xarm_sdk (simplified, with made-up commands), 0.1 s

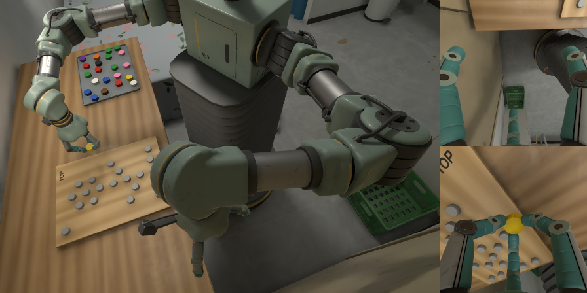R 541 -229 865, -1 0 -100, -100 8 1, 26, tips 0 -21 146, 18 11 146, -18 10 146. L 496 330 1078, 0 0 -100, 0 -100 0, 142, tips 0 82 147, 71 -41 147, -71 -41 147. Base. Camera 557 441 1574, -37 -37 -85, -66 75 -4
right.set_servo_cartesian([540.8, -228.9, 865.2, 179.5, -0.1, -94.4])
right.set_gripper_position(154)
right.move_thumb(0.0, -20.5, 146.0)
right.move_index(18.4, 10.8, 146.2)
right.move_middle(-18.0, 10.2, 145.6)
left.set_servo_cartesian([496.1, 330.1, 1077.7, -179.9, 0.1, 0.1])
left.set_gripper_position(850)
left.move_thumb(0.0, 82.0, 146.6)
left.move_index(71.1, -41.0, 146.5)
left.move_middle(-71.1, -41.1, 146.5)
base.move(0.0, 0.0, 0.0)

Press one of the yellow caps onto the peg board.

right.set_servo_cartesian([593.0, -178.2, 864.8, 179.9, -0.1, -91.9])
right.set_gripper_position(64)
right.move_thumb(0.0, -11.1, 142.2)
right.move_index(5.4, 3.4, 140.5)
right.move_middle(-6.0, 3.7, 140.2)
left.set_servo_cartesian([496.0, 330.1, 1077.7, -180.0, 0.0, 0.1])
base.move(0.1, 0.1, 0.0)
